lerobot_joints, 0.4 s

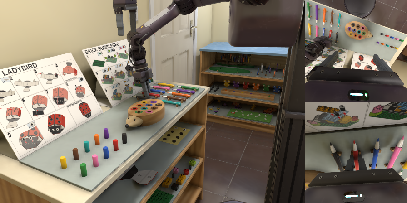R joints 82 25 -123 55 -64 23 -45, 526 -256 25, -22 5 -97, -20 -98 0, 13. L joints 123 2 -112 76 -78 37 161, 512 -19 364, 0 0 -100, 0 100 0, 110. Torso joints 809. Base. Camera 108 920 468, 29 -88 -36, -95 -30 -3
{"right_j1.pos": 81.5, "right_j2.pos": 25.0, "right_j3.pos": -122.8, "right_j4.pos": 54.8, "right_j5.pos": -64.2, "right_j6.pos": 22.5, "right_j7.pos": -44.9, "right_grip.pos": 11, "left_j1.pos": 123.2, "left_j2.pos": 1.8, "left_j3.pos": -112.3, "left_j4.pos": 76.0, "left_j5.pos": -78.4, "left_j6.pos": 37.0, "left_j7.pos": 161.3, "left_grip.pos": 100, "t1.pos": 809.4, "forward.pos": 0.0, "left.pos": 0.0, "turn_left.pos": 0.0}

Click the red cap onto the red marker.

{"right_j1.pos": 88.3, "right_j2.pos": 38.8, "right_j3.pos": -119.4, "right_j4.pos": 79.0, "right_j5.pos": -58.8, "right_j6.pos": 7.7, "right_j7.pos": -41.8, "right_grip.pos": 0, "left_j1.pos": 123.6, "left_j2.pos": 8.0, "left_j3.pos": -118.0, "left_j4.pos": 86.5, "left_j5.pos": -69.7, "left_j6.pos": 34.4, "left_j7.pos": 152.6, "left_grip.pos": 64, "t1.pos": 810.3, "forward.pos": 0.0, "left.pos": 0.0, "turn_left.pos": 0.0}
